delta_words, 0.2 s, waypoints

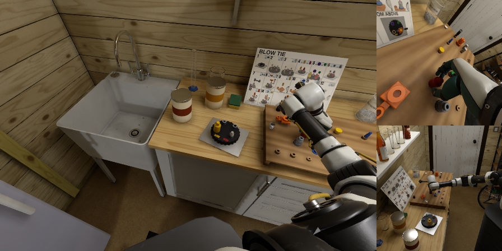R 525 559 471, 0 100 0, 100 0 -7, 36, tips 15 21 124, 24 72 125, 6 72 125, -10 40 66, -21 39 59. Base. Head -21 48. Camera 1548, 0 75 67, 100 0 0

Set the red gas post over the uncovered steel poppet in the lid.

R down 3 tipaway 0 close 8t500504500i500496500m500495500r500500500l499500500 B500500500
